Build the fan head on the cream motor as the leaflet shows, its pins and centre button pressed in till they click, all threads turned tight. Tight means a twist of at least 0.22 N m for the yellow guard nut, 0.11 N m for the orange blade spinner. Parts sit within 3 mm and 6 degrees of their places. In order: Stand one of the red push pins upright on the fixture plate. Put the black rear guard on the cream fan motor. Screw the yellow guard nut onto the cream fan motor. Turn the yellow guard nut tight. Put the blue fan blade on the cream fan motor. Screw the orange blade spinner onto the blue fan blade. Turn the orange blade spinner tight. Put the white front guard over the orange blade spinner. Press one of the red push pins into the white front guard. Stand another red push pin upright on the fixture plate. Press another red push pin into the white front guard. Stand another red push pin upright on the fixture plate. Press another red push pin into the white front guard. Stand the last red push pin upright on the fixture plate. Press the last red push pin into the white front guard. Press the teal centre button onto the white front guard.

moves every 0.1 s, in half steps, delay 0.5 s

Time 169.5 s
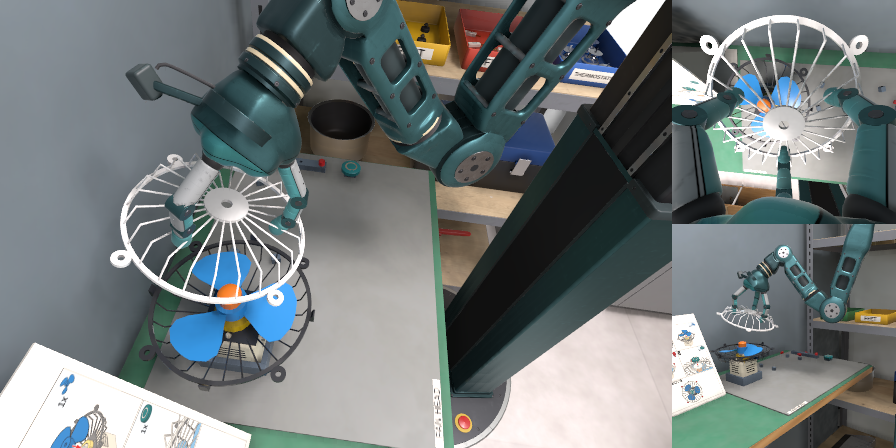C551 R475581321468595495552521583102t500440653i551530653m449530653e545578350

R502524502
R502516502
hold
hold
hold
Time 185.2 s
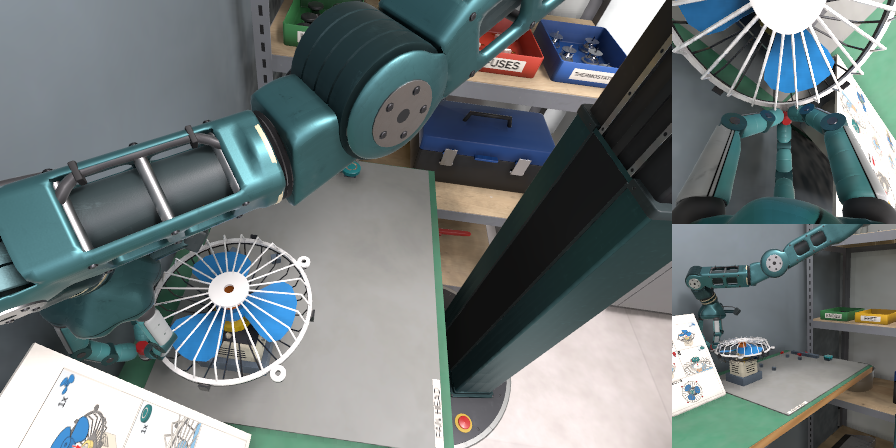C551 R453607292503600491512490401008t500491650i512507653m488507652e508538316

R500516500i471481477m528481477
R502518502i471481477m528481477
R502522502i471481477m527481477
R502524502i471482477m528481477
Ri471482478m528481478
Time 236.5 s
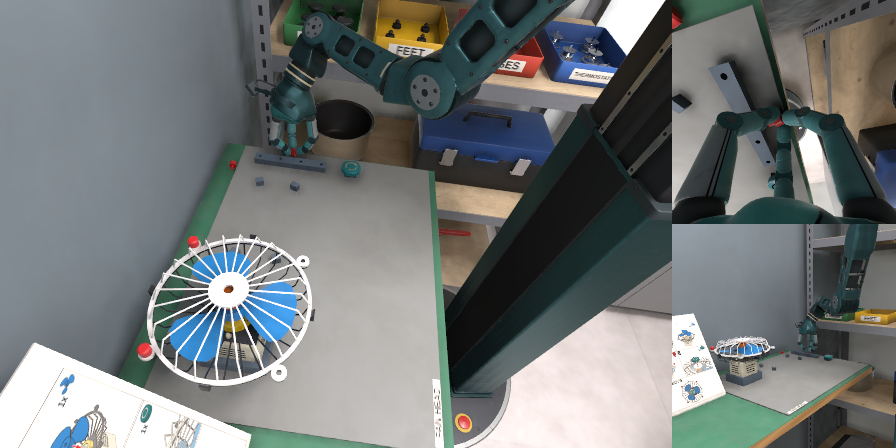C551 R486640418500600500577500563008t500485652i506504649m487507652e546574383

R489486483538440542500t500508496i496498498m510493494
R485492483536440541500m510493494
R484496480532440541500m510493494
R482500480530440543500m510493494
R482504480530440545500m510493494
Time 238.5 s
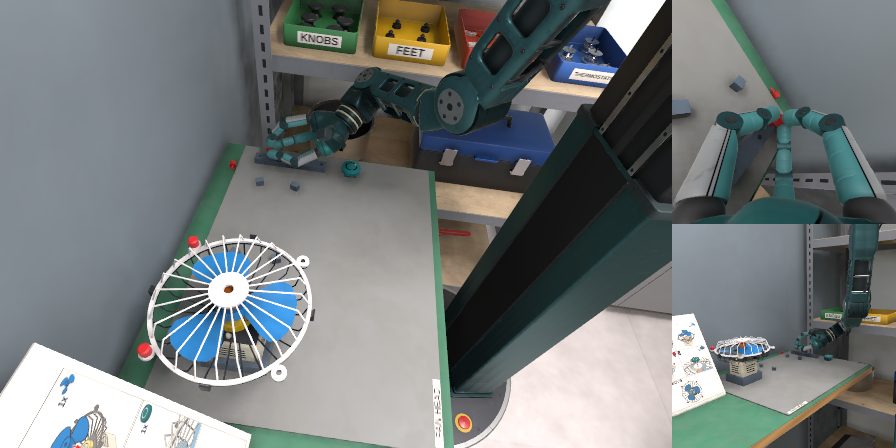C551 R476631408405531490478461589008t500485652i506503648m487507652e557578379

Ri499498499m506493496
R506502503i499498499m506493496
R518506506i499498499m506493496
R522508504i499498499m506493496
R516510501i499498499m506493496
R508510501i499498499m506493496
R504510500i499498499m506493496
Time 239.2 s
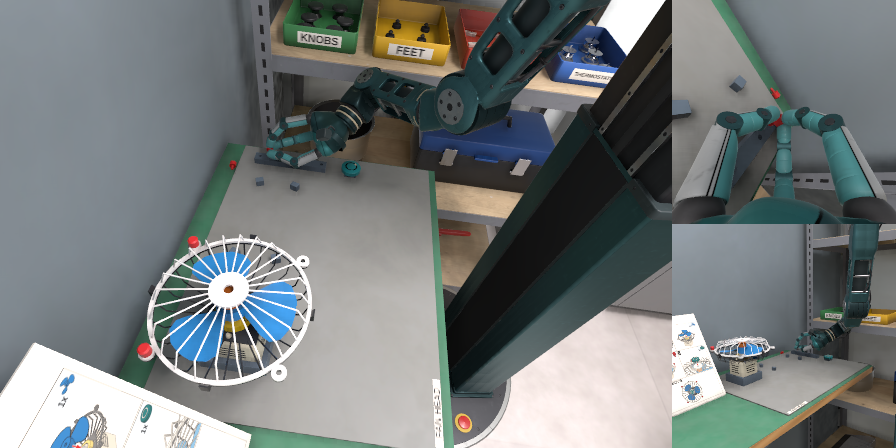C551 R476631408405531490478461590007t500485652i506503648m487507652e557578378

R504510498i499498499m506493496
R504508498i499498499m506493496
R504506500i499498499m506493496
Ri500498499m506493496
Ri500498499m506493496
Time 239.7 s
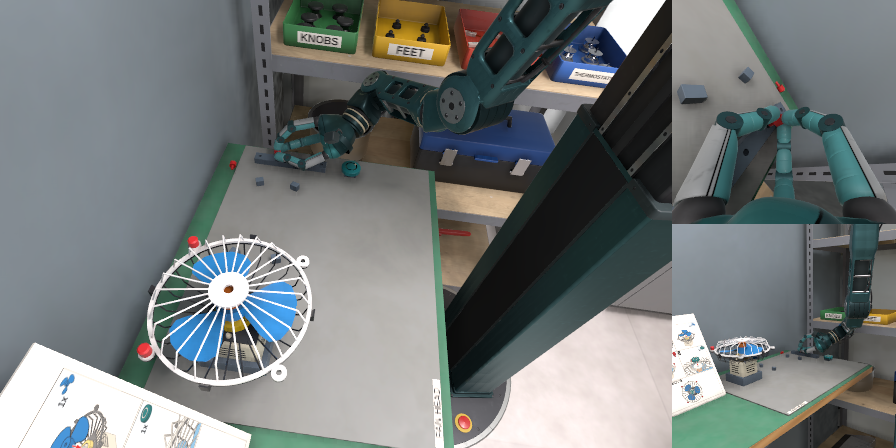C551 R480633409405531490478461590007t500485652i506503648m487507652e558578379

Rt500506497i500498499m506493496
Ri500498499m506493496
Rt500503499i500499500m503496498
Rt500499500m501500500
Rt500499500i501500500m499500500
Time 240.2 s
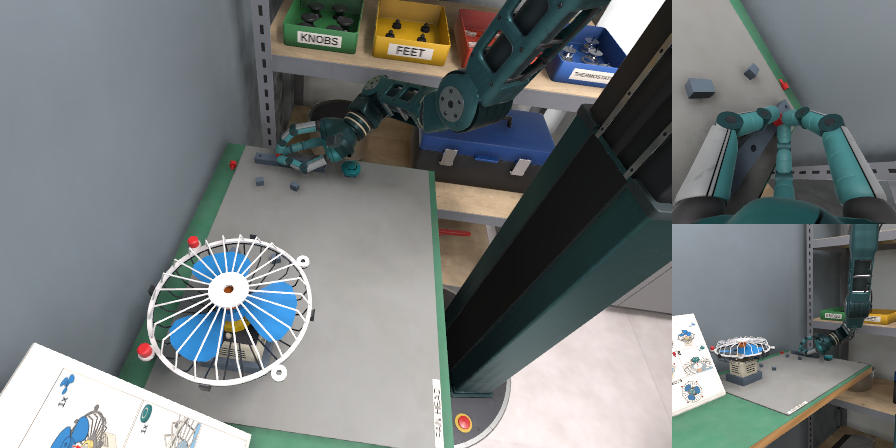C551 R481635409405531490478461590007t500485652i505503648m487507652e558578380

Rt500499500i502501500m499501500
Rt500498500i503502500m498501500
Rt500497500m497502500
R500488500502498500500t500495500i507504502m495503500
R500468500510494499500t500497500i508505503m494503500
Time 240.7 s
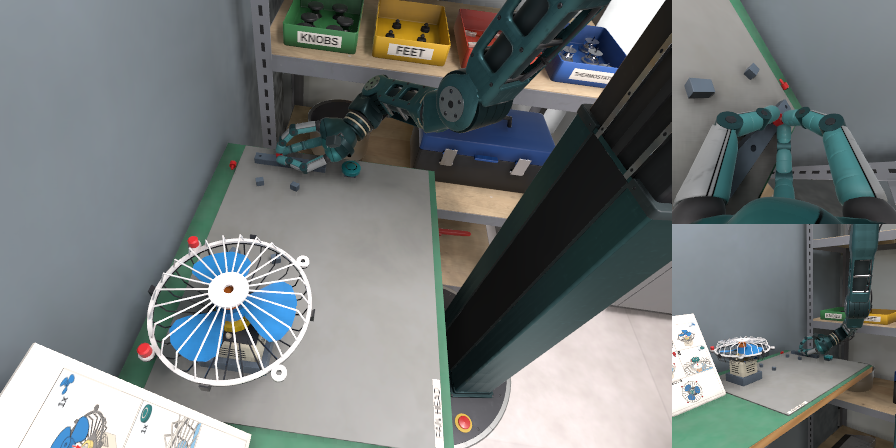C551 R481635409405531490478461590008t500484652i506503648m487507652e558578380

R500462500530484499500i508505503m497502500
R498472500556468497500i505503502
R498482500573456496500i503502502
R496486502575450493500
R496488502573446488500
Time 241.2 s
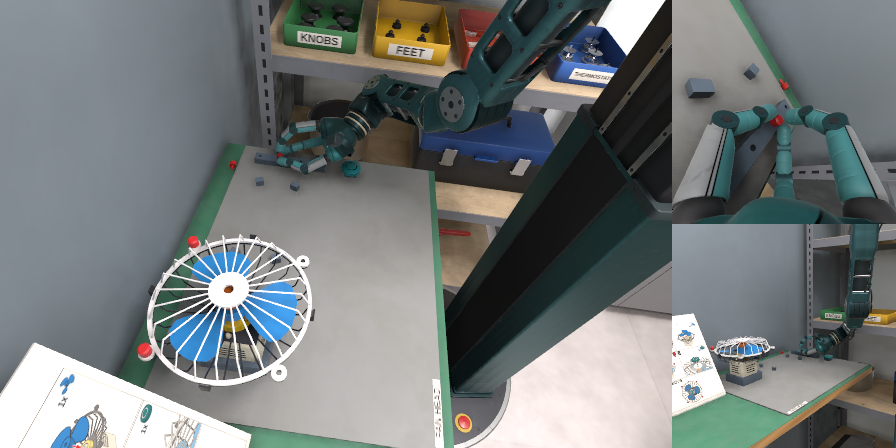C551 R481635409405531490478461589014t500481652i509505648m485509652e559578379

R494488499572444486500i501500500
R494490499570444482500
R494494499566442478500
R494496499563440473500
R494496497561438469500
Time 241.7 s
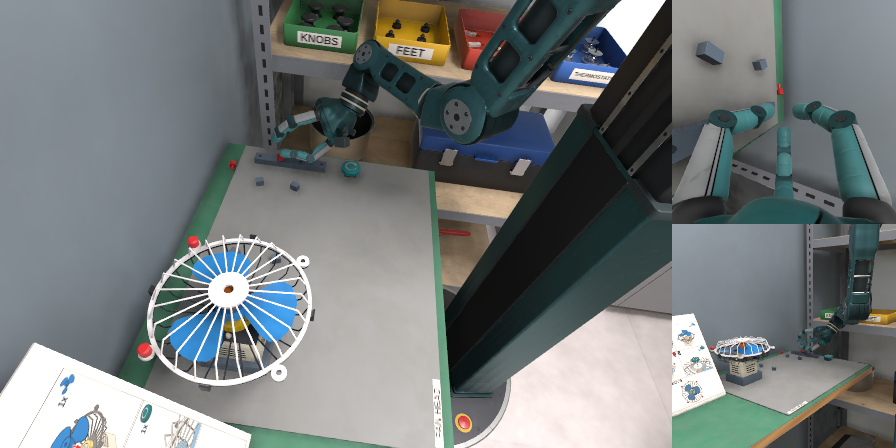C551 R481628409412543480453426548026t500479652i518510652m481511652e559579374

R492496497557438465500
R492498497554440459500
R492500497548444452500
R492498497543448450500
R494500497532458457500
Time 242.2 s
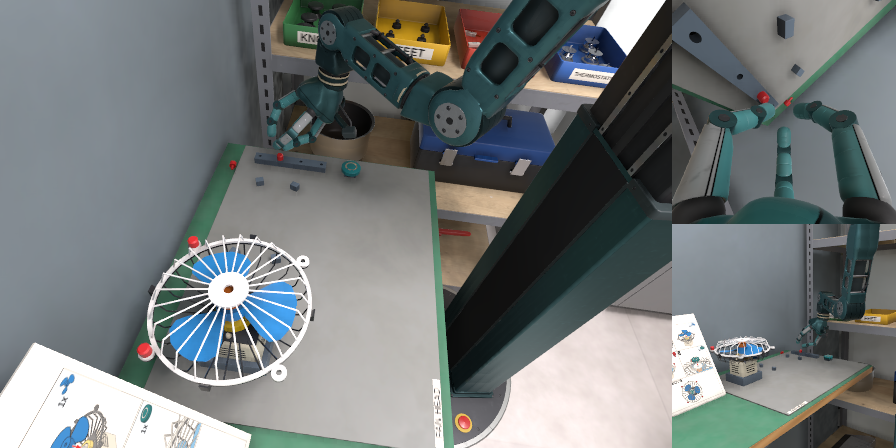C551 R480627408437573473436431466027t500479652i519511652m481511652e553579373

R498506498521472470500
R500512500510486483500
R500518500
R500516500
R500508500502500500500
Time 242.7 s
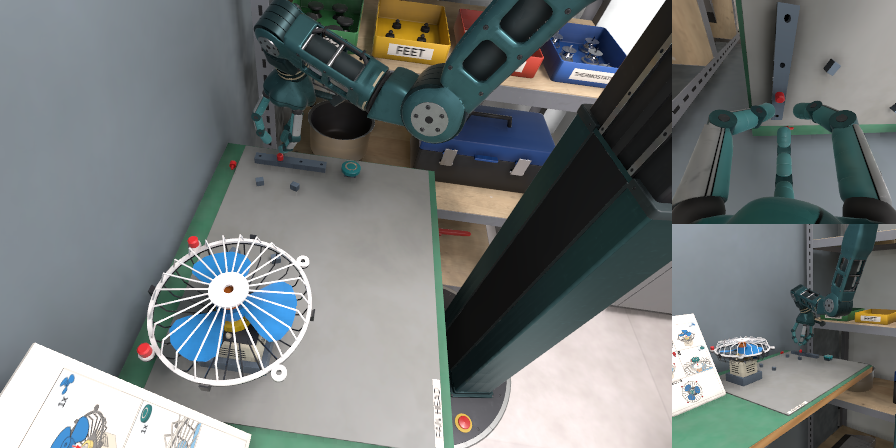C551 R480627408484598491455485412027t500479652i519511652m481511652e541575371

hold
R500500500500500500500
hold
hold
hold
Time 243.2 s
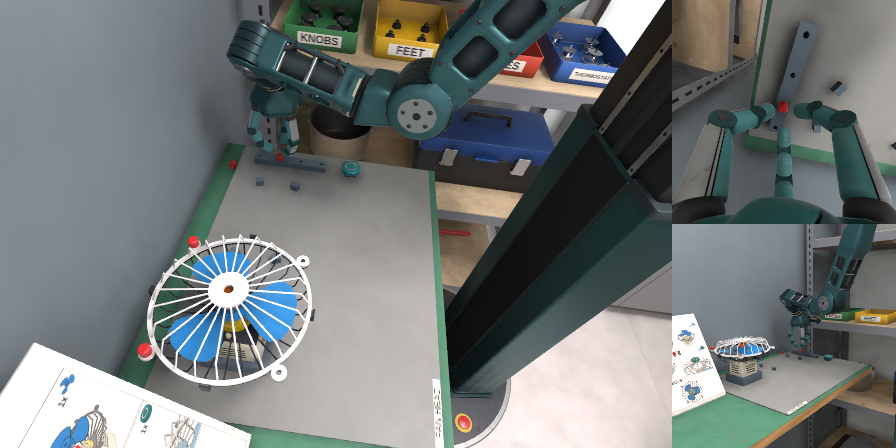C551 R480630408500600500466500406027t500479652i519511652m481511652e536574369

hold
hold
R500514500t500502500i498499500m502499500
R500528502t500503499i497498499m503499499
R500528502t500506498i493496497m507496497
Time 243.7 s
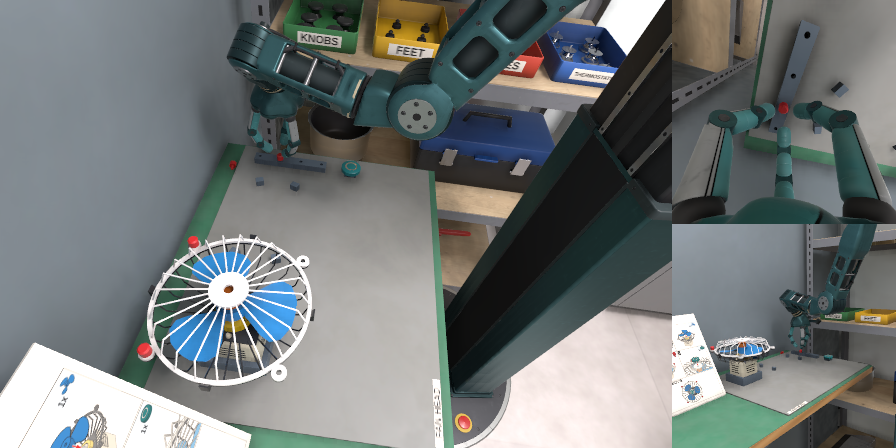C551 R480630408500600500466500406027t500479652i519511652m481511652e536574369

R500522500t500501500i499500500m501500500
R500512500t500502499i497498499m503498499
R500504498t500497501i503502502m498501502
hold
R500500500
Rt500501501i499500501m501500501
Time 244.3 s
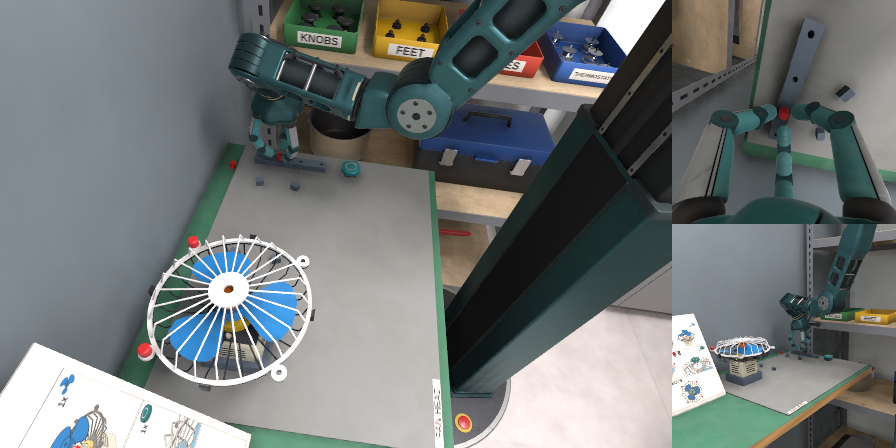C551 R480635408500600500466500406020t500482651i515509651m484509651e536574370

Rt500504501i497498501m503498501
Rt500505500m504498500
Rt500506500i495497500m505497500
Rt500506500i495497500m505497500
Rt500501500i498499500m501500500
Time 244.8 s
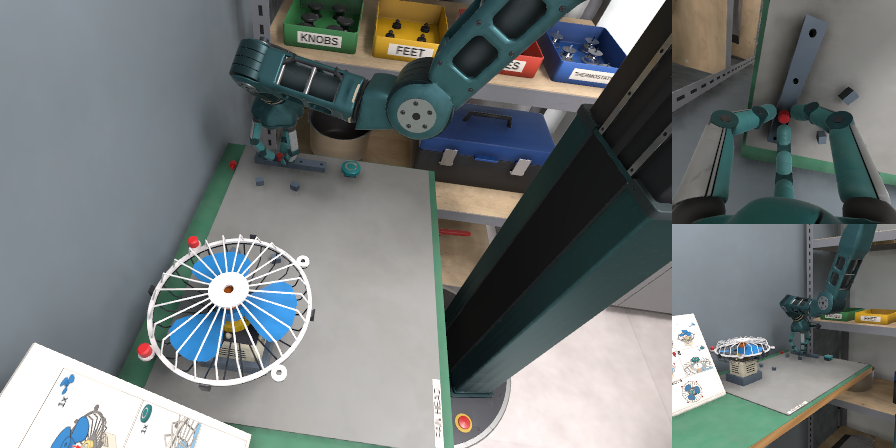C551 R480636408500600500466500406021t500480652i516509652m484509652e536574370

Rt500504498i495497497m505497497
Rt500507495i490494494m510495494
Rt500510494i487493492m513493492
hold
hold
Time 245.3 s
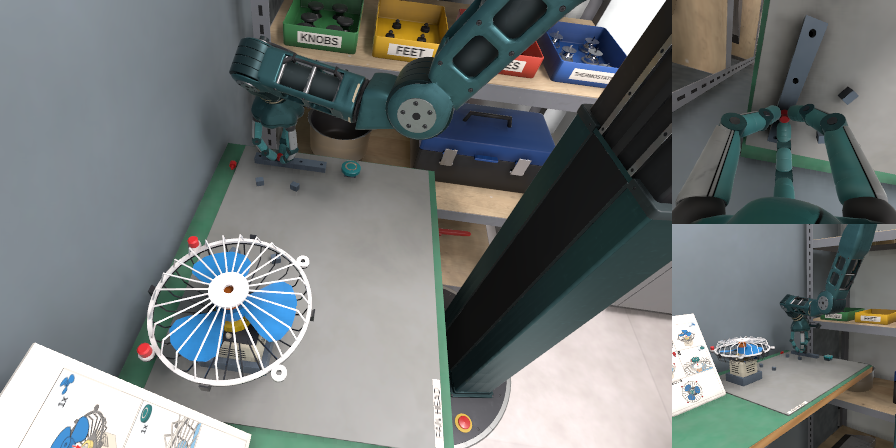C551 R480636408500600500466500406011t500486654i512507653m488507653e536574370

R500502500
R500498500500502500500
R500472498502500504500
R500440496503496510500
R503418488508490525500
R508408481511484537500
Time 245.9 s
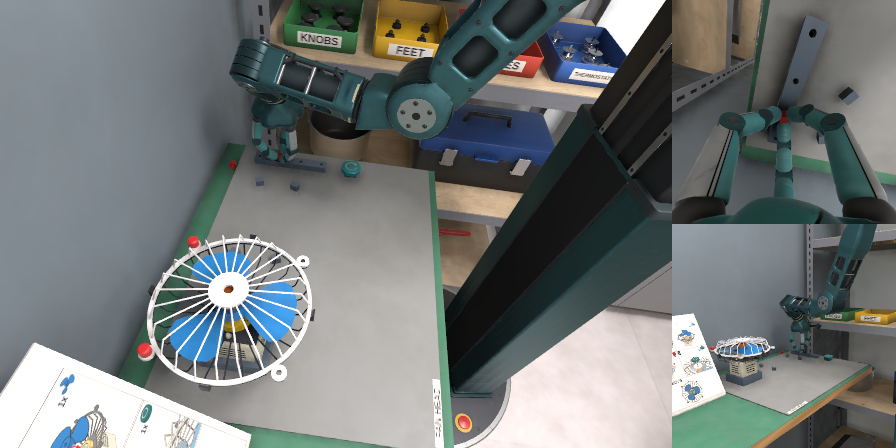C551 R480636408500600500466500406009t500487652i511506652m489506652e536574370

R511404465512478541500
R511406447513472537500
R510418429511464529500
R510434415510460523500
R509450404509456517500
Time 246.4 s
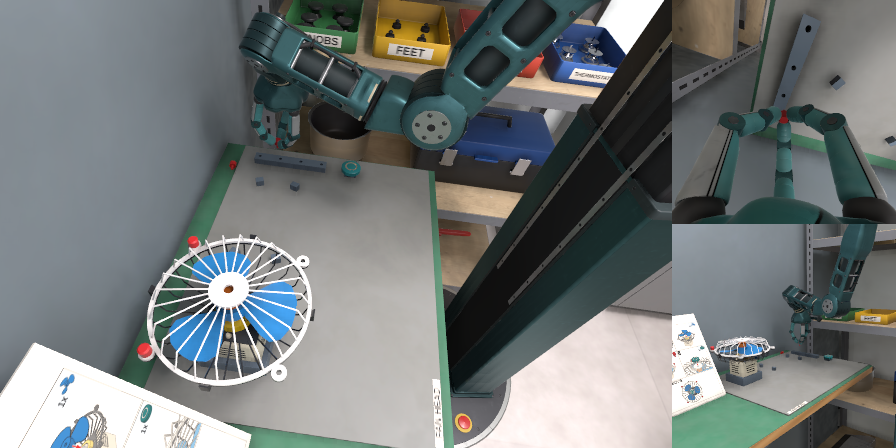C551 R480623407487599504470500405009t500487652i511506652m489506652e542576367

R509464396507452513500
R512478391505450509500
R512490389505450507500
R510498388508448505500
R510500388508448505500
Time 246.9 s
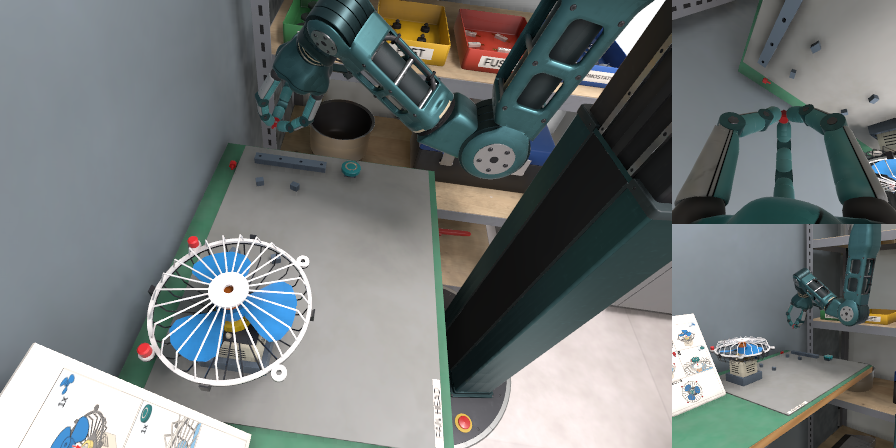C551 R482600389458590505500505400009t500487652i511506652m489506652e561581359

R510500388506448505500
R510502388506448503500
R510502388508448501500
R510502386508450499500
R508500386509450495500
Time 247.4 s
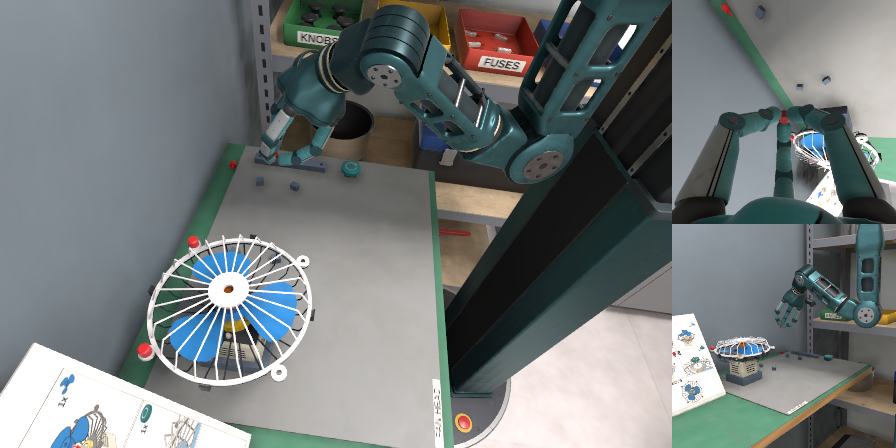C551 R485596359453588491544514411009t500487652i511506652m489506652e575581358

R508500386511452493500
R508500384515452489500
R508500384517452485500
R506500386524452480500
R506502388528452476500
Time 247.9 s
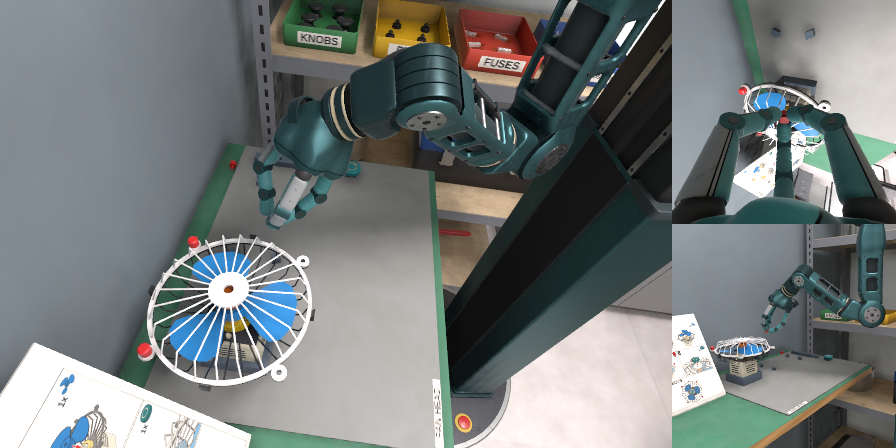C551 R488596329460589477578520441009t500487652i511506652m489506652e575581360

R504504406530456477500
R504510430532460479500
R504516460524472484500
R501520484511486491500
R500522496
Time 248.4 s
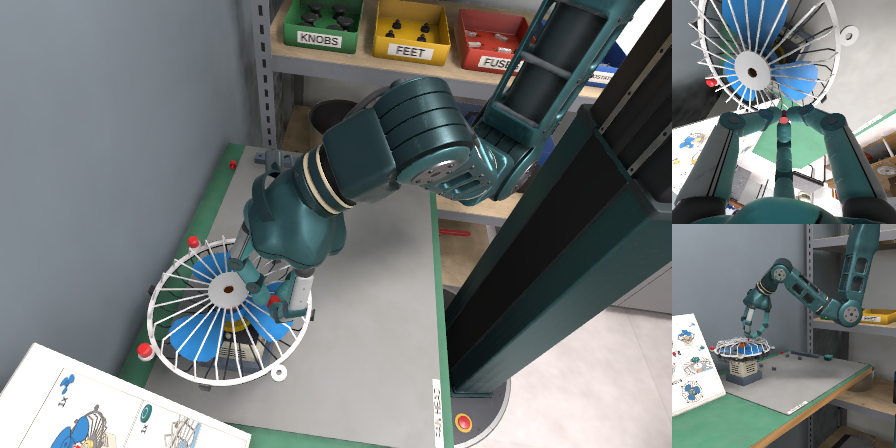C551 R490596302480596480597516480009t500487652i511506652m489506652e559580347

R500522500500498500500
R502516502
R500506500
hold
hold
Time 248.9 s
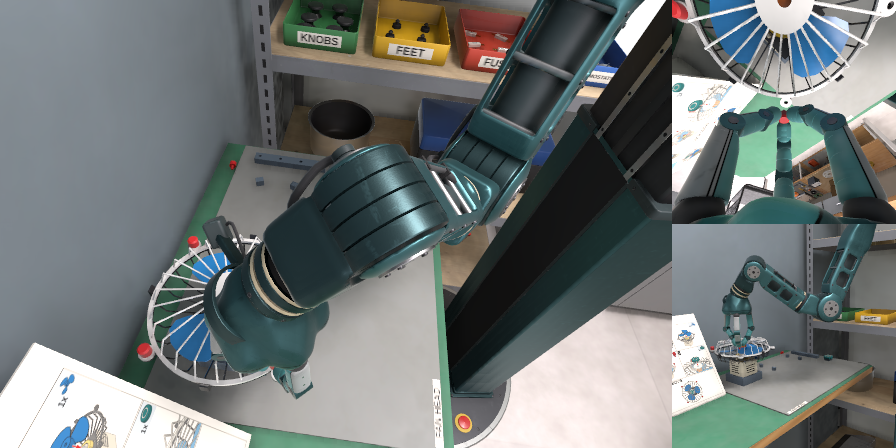C551 R491601286500600500599500512009t500487652i511506652m489506652e547574332

hold
hold
hold
R502508502
R504516504t500509496i489493494m511492494
R504516504i489493494m511492494
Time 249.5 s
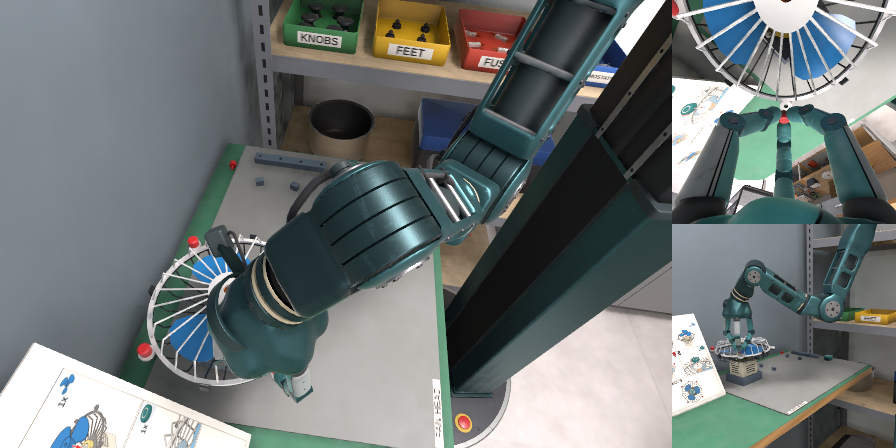C551 R491603286500600500599500513009t500487652i511506652m489506652e548575333

R502512502i489493494m511492494
R500512500i489493493m511492493
R500512500i489492493m511492493
Ri489493493m511492493
Ri489493494m510492494
Ri489493494m510492494
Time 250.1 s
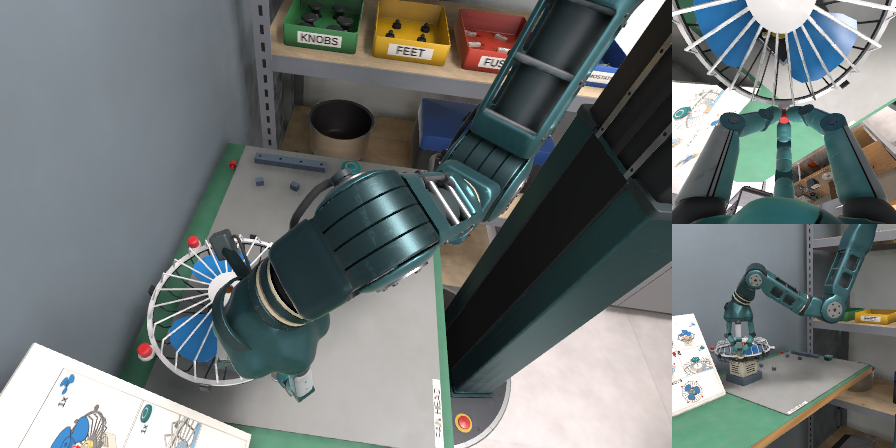C551 R492606287500600500599500512009t500487652i511506652m489506652e549576334

Ri489493494m510492494
Rt500512494i486491491m514491491
Rt500519489i477486483m523485483
R500504500500502500500t500524485i472483477m528483477
Ri472483477m528483477
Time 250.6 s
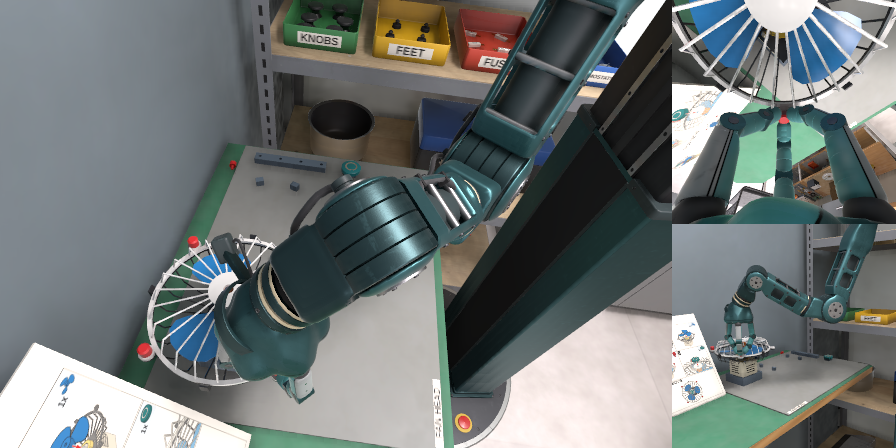C551 R492607286500600500599500512009t500487652i511506652m489506652e550576334

Ri472483478m528483478
R500506500i472483478m527483478
R500510500i472483478m527483478
R500514500i472483478m527483478
R500518500i472483478m527483478
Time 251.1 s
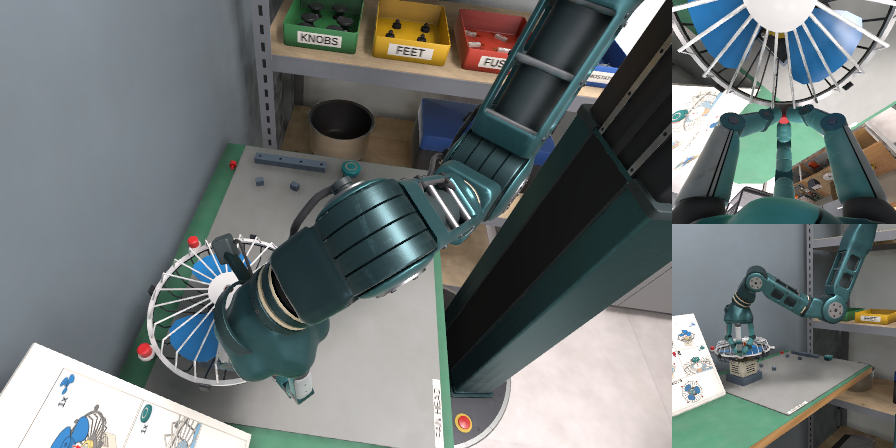C551 R492608286500600500599500512007t500488652i511506651m490506651e550576334

R502520500
R502522502502498498500
R500518502
hold
hold
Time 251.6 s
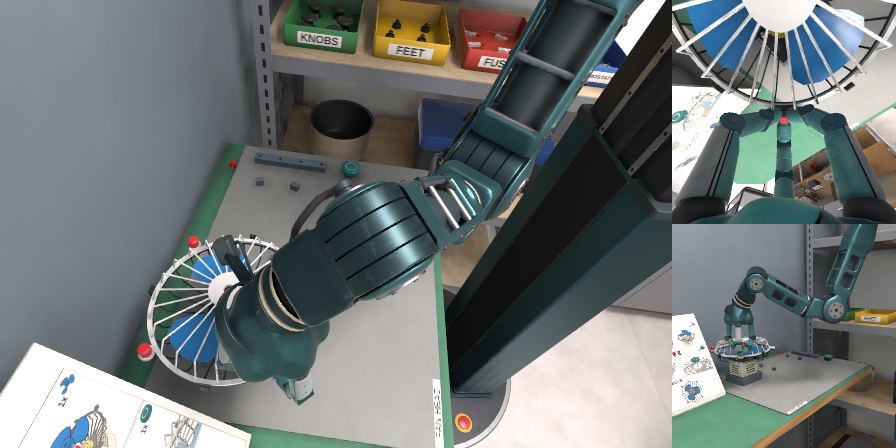C551 R492608286499600499599501512007t500488651i511506651m490506651e550576334

R500514502t500512494i484491491m515491491
R500512502500502498500t500499500i499500500m501500500
R500508502i501500500m499500500
R500506502t500498500i501501500
R500502502t500498500i501501500m499501499
R500496502t500497500i502501500m498501499
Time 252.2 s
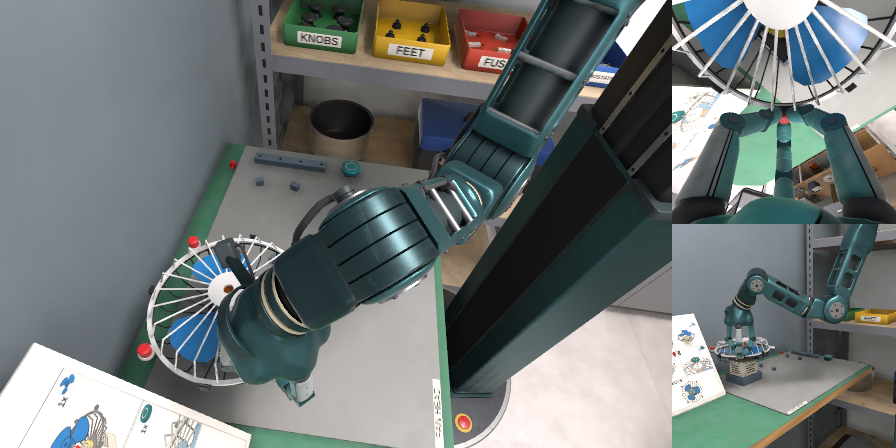C551 R492609286499600500599501512007t500488651i511506651m490506651e550576335

R500480502t500495501i504502500m497502500
R497460506498502504500t500496500
R494448524484512523500m497501500
R490448547472524544500t500499501m498501501
R485466577474532548500t500499501i501501501m498501501
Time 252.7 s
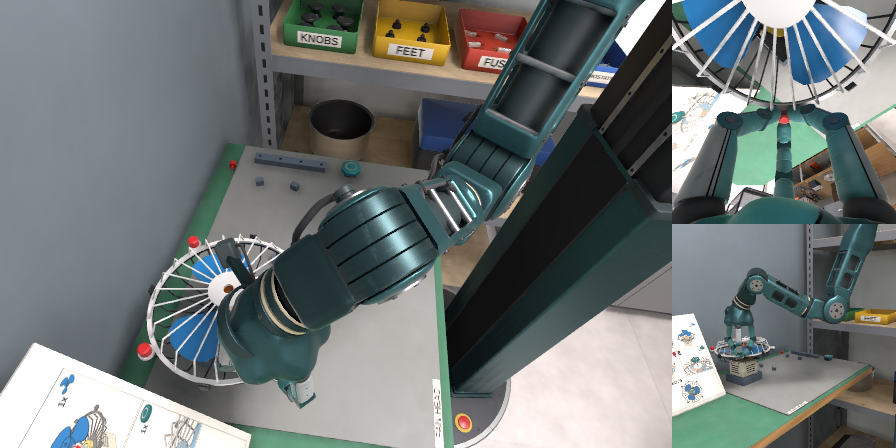C551 R492609286499600500599501512011t500486651i512507652m488507652e550576335

R477486596482536539500m498501501
R469500604489538529500
R465502603494538524500
R465502601501536516500
R467502599503534512500
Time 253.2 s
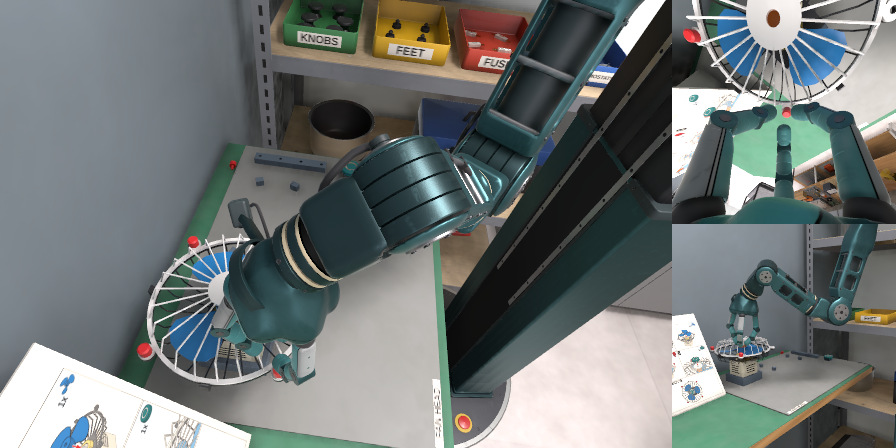C551 R490599291483598490598518502020t500481652i516509652m484509651e555579341

R469502602505534509500t500499500
R469500602507534507500
R467500601507534507500
R465502601507534507500
R465502601507534509500
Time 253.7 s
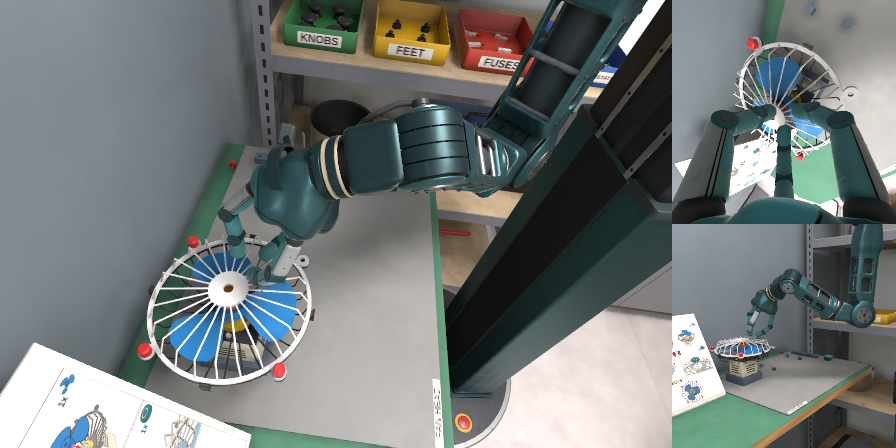C551 R482597318454589492585541468023t500480652i517510653m483510652e568582356

R467502599509532511500
R467504599509532511500
R465508599511530509500
R465518599513528507500
R465530595514526503500
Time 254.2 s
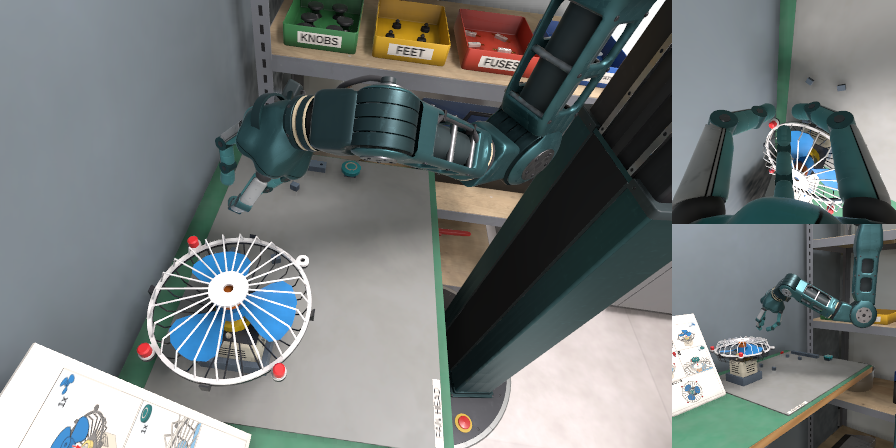C551 R473597346449585511568548445024t500479652i517510653m483510652e569582357

R468546588514522497500
R471560580515518491500
R474576568515512485500
R479586554514506479500
R485590537512500477500
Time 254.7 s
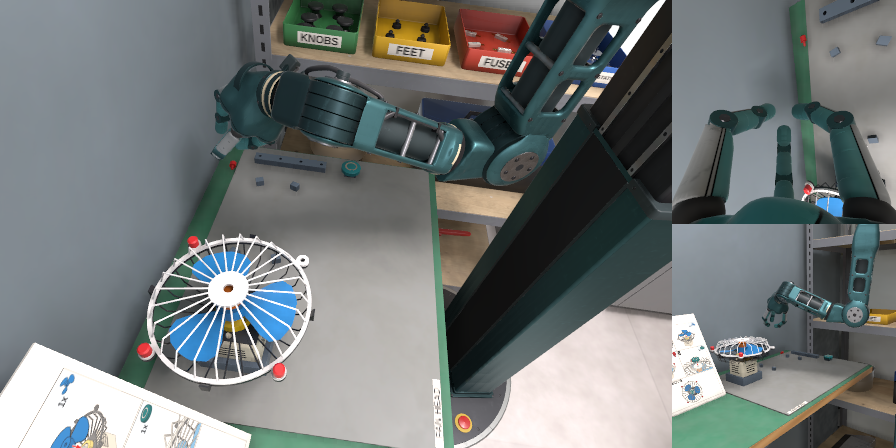C551 R464599374448579533547559434024t500479652i517510653m483510652e564581356

R490586521508498477500
R495566510506498480500
R497542506503498488500
R500520502501498494500
hold
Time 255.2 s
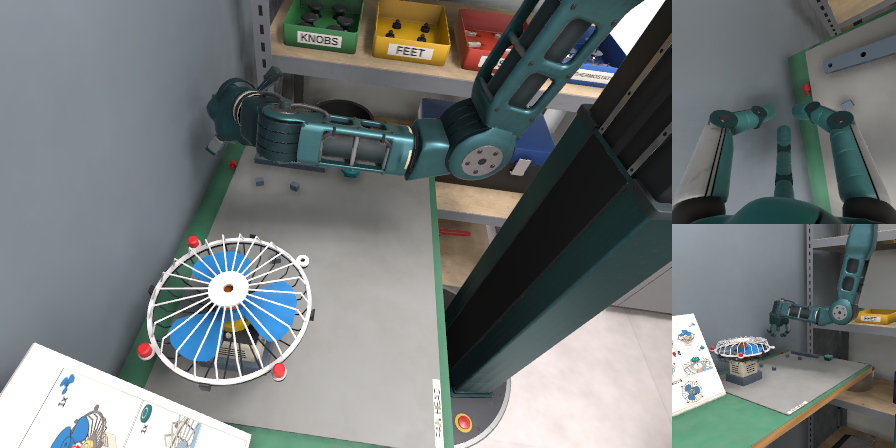C551 R457617395462578550544563435024t500479652i517510653m483510652e552580357

hold
hold
hold
hold
hold
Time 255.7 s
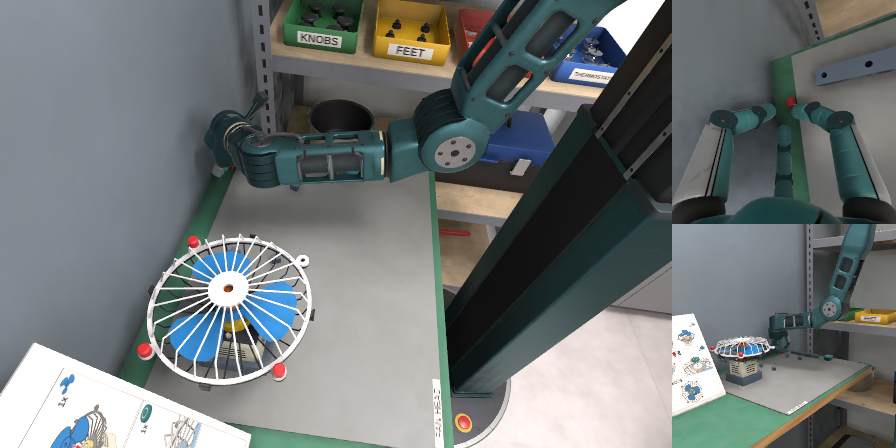C551 R456632399473580553553559439024t500479652i517510653m483510652e544578357

R500500500t500512498i502501500m498501500
Rt500518492
Rt500519491
Rt500517490
Rt500514492
Rt500513492
Rt500509494
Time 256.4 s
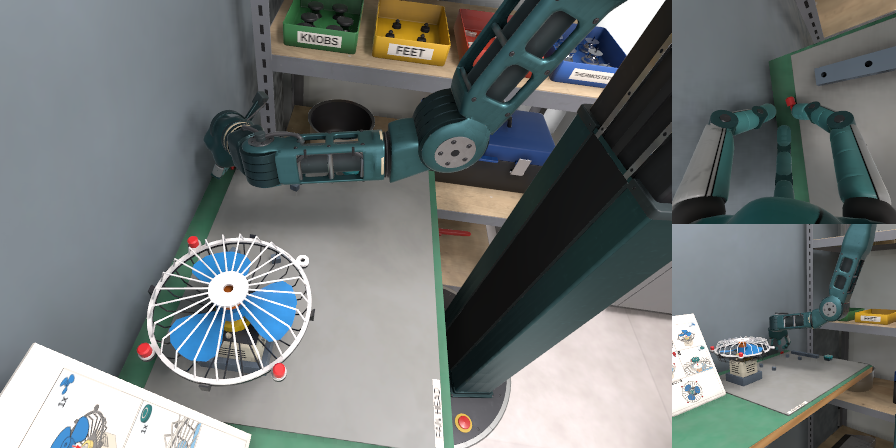C551 R456632399473580553554558439022t500482652i517510653m482510652e544578357

Rt500505496
Rt500502497
Rt500500498
hold
Rt500499499
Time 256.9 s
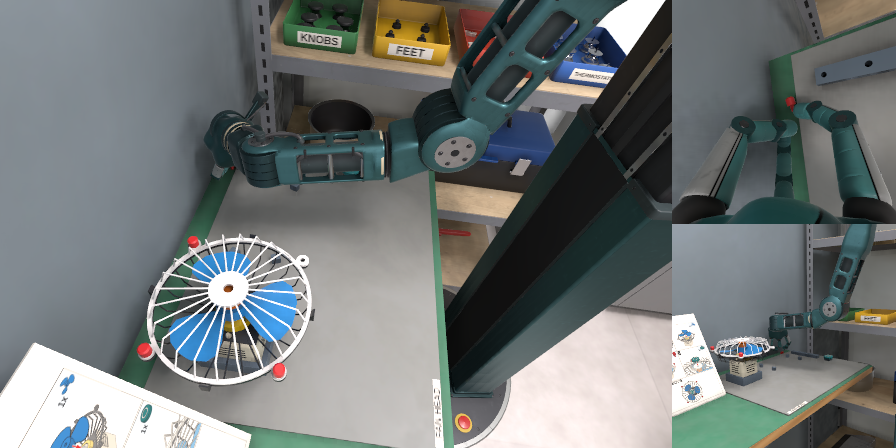C551 R456632399473580553554558439020t500510638i519511653m481511652e544578357

R500502502t500500498
R497514516
R496524528t500501497
R496524526t500501497
R494522520t500501497
R495518514t500502497
R495514510t500501497
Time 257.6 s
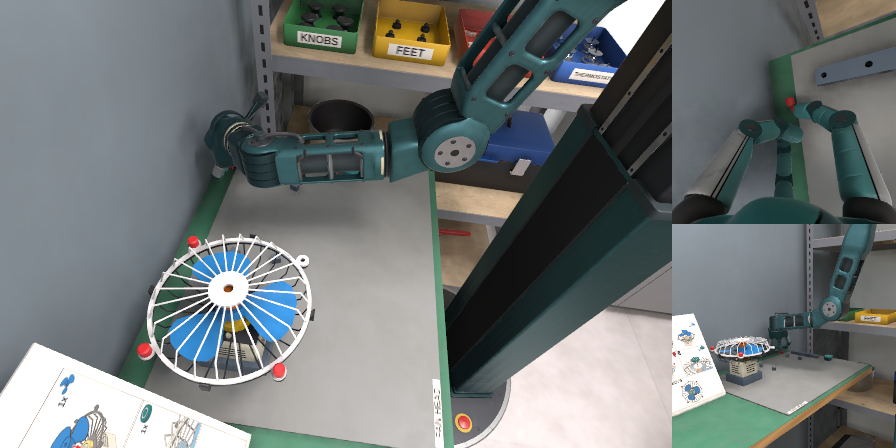C551 R456632399473580553554558439023t500515631i519511653m481511652e544578357

R497510506t500501498
hold
hold
Rt500500501i502501502
Rt500500502i500500502m506496500
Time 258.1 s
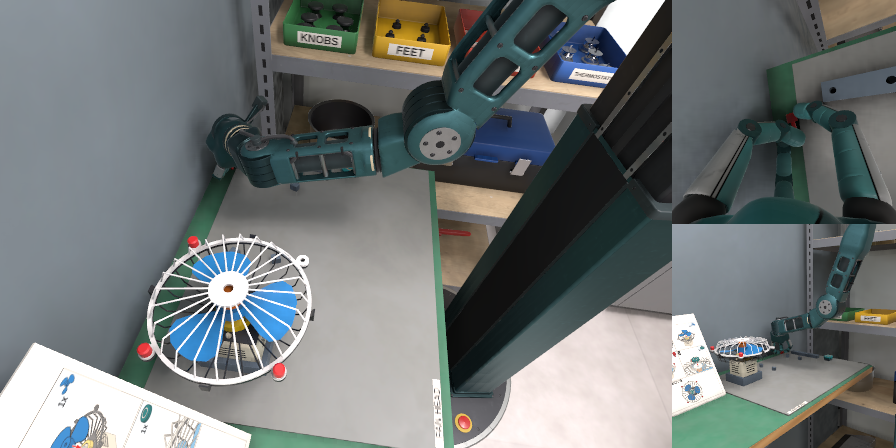C551 R454638405473580553554558439024t500517626i519511653m481511652e540576359

Rt500500502i494497500
Rt500499502i494497500m506497500
Rt500499503i494497501
Rt500499503i494497500m504498499
Rt500499503i494496500m506496498
Rt500500501i494496498m509495497
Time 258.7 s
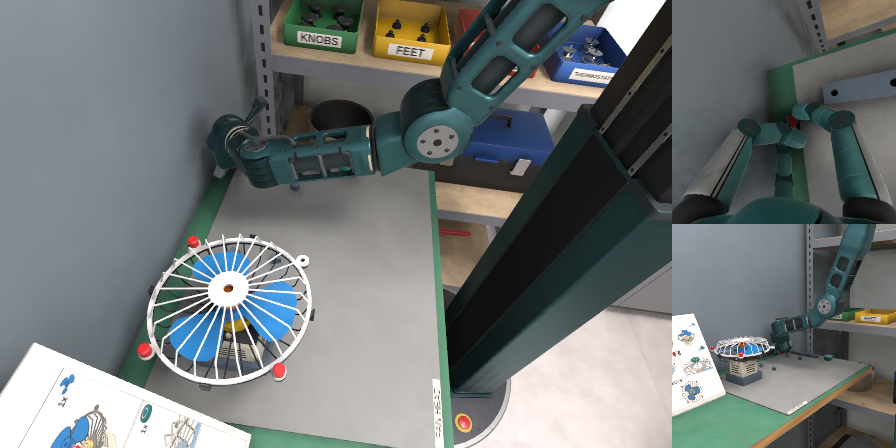C551 R454639405473580553554558439023t500518626i517510652m482510652e539576360

Rt500501498i494497497m510494497
Rt500501497i497498497m511494495
Ri499499498m511494494
hold
hold
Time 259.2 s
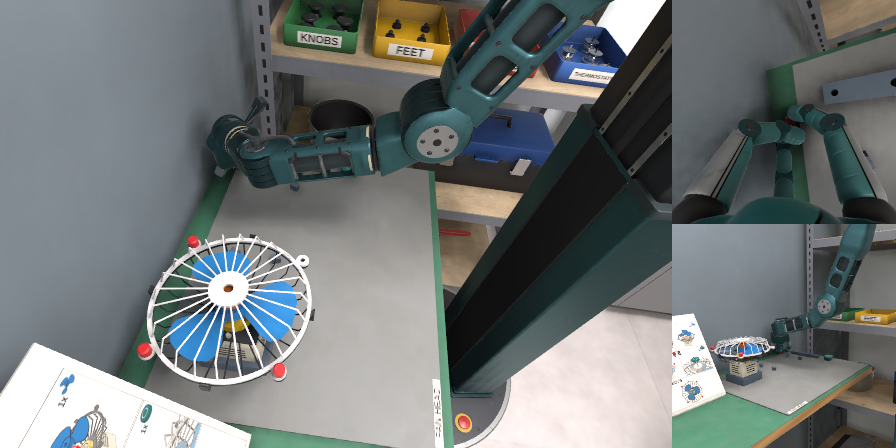C551 R454639405473580553554558439015t500517631i512507654m486508653e539576360

hold
R504478498500506502500
R514456495502514504500
R546462484501522506500t500499498i499499499m494503502
R581484473501528508500
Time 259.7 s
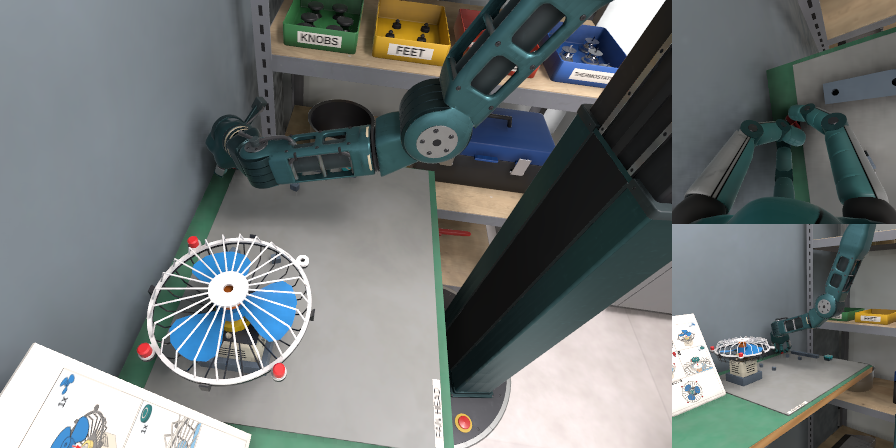C551 R454639405473580553554558439012t500517628i513508653m491505652e539576360

R595496468501526508500t500500497
R562498479502516504500
R523500494
R500502500500502500500
hold
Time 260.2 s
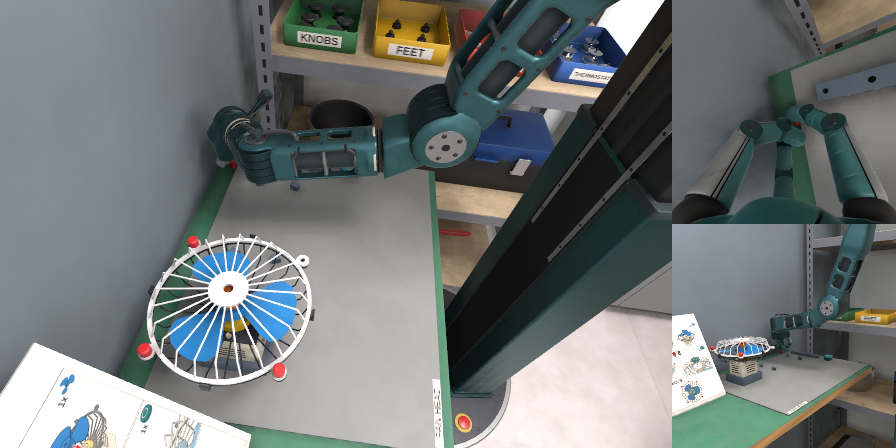C551 R458633404476579556546560435008t500517627i512507652m495503649e543577358

Rt500500501
hold
Rt500500501i505503500m495503500
Rt500500502
Rt500500502
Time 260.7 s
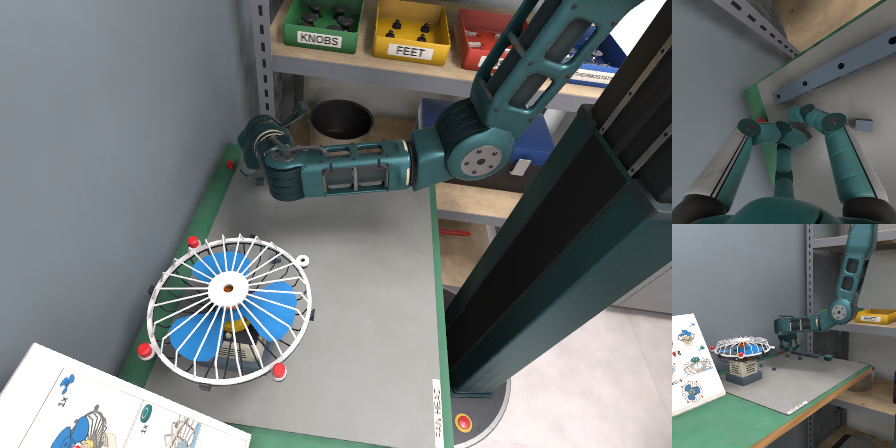C551 R472632400480578559535562430013t500518624i512507652m488507652e553580356

Rt500500503
Rt500500503
Rt500499503
Rt500499503
Rt500499501
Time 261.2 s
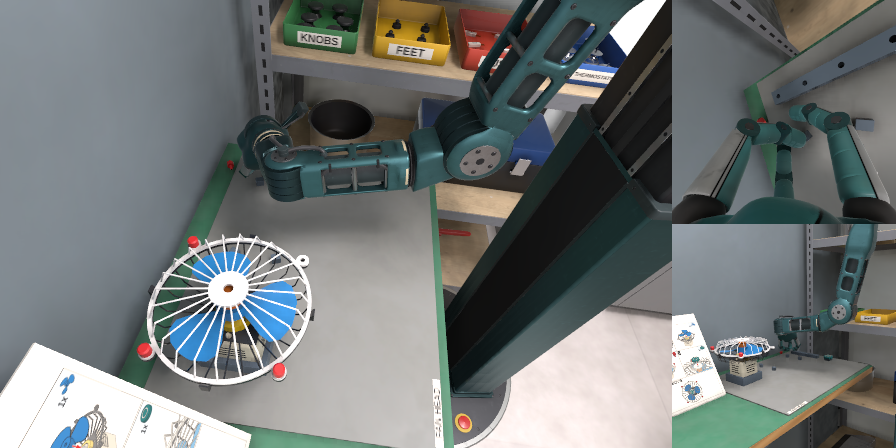C551 R471632399480578559535562430017t500518626i514508652m486508652e552580356

Rt500501497
Rt500501497
hold
Rt500500498
hold
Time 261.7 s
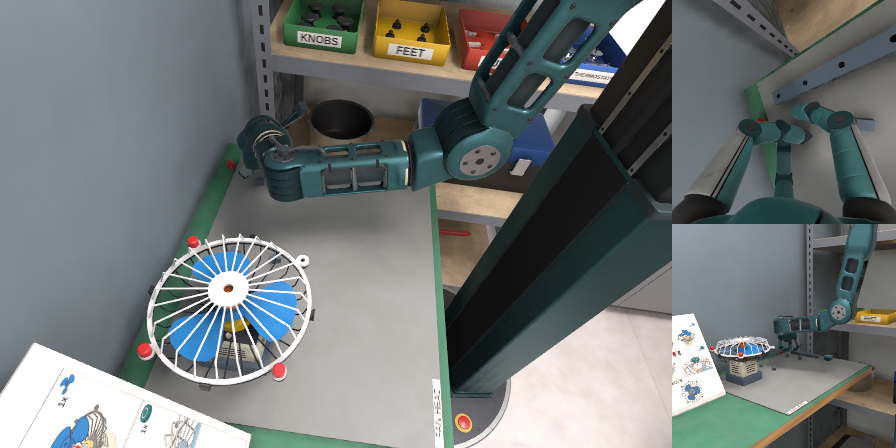C551 R471632400480578559535562430020t500517631i517510652m483510652e552580356

hold
R486500501498492500500t500500498
R466498501494480499500t500500498
R444498503490474499500t500500497
R430500502490472499500
R440504501494474497500
R462508501496480498500
R482506500498488500500
Rt500500501
